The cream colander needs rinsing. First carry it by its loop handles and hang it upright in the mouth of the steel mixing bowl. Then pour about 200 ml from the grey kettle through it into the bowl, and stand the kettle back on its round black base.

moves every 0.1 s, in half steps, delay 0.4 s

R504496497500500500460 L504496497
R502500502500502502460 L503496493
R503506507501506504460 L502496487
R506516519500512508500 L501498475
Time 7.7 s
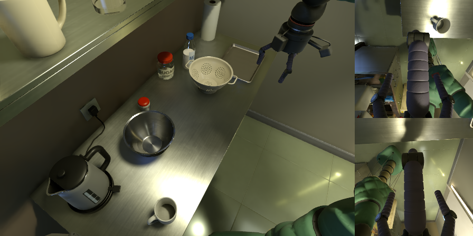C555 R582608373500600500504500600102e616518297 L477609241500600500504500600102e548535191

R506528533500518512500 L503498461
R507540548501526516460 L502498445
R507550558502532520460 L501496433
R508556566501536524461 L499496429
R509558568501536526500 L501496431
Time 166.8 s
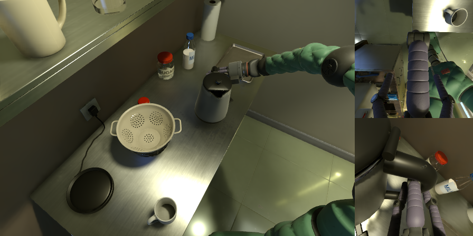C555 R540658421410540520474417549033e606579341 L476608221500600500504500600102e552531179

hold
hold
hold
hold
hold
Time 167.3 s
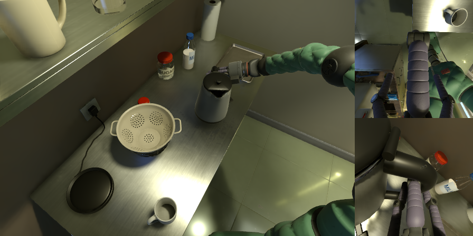C555 R540658421410540520474417549033e606579341 L476608221500600500504500600102e552531179

hold
hold
hold
hold
hold
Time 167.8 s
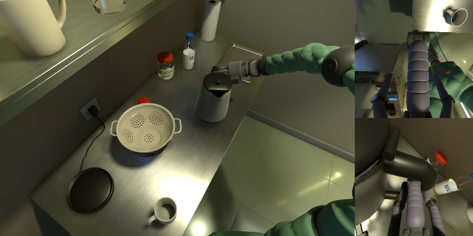C555 R540658421410540520474417549033e606579341 L476608221500600500504500600102e552531179

hold
hold
hold
hold
hold
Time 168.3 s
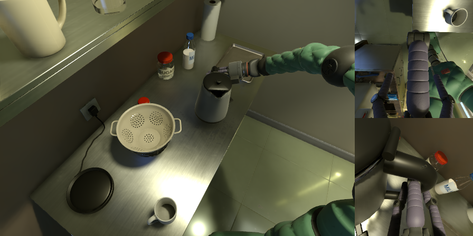C555 R540658421410540520474417549033e606579341 L476608221500600500504500600102e552531179

hold
hold
hold
hold
hold
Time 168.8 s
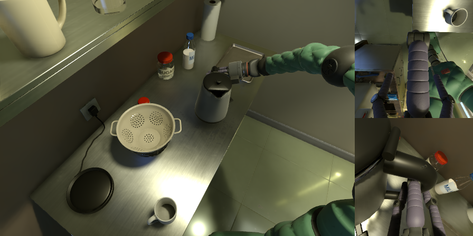C555 R540658421410540520474417549033e606579341 L476608221500600500504500600102e552531179

hold
hold
hold
hold
R495486497494500501500
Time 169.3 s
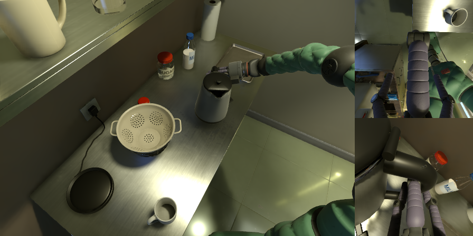C555 R540658421410540520474417549033e606579341 L476608221500600500504500600102e552531179

R486478501496500501500
R467466506500502500500
R449454510502504500500
R427440512508504499500e468488490
R411430513510504500500
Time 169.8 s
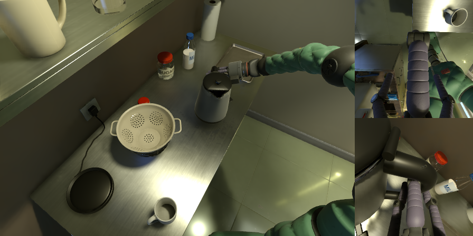C555 R540658421410540520474417549033e606579341 L476608221500600500504500600102e552531179

R398420511514504499500
R394414510516506499500
R393410504516506499500
R394406498518506499500
R396402489518506499500
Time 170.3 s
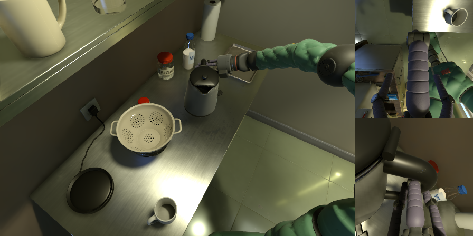C555 R525649425412538527474412540033e601576339 L476608221500600500504500600102e552530179

R397404483518506499500
R402402476520506498500
R407406469520506498500
R418416465522506498500e467498468
R432430462524504497500
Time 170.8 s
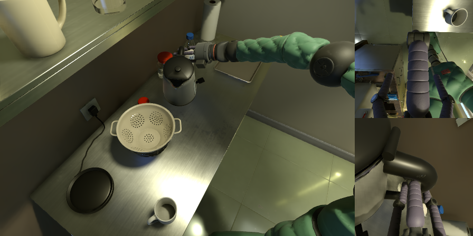C555 R501632426414534538474407525033e592571334 L476608221500600500504500600102e552530179

R450452463526502497500
R467470464528500497500
R483488466530500496500
R491502465532500496500e495558464
R498510466534500496500e498556468
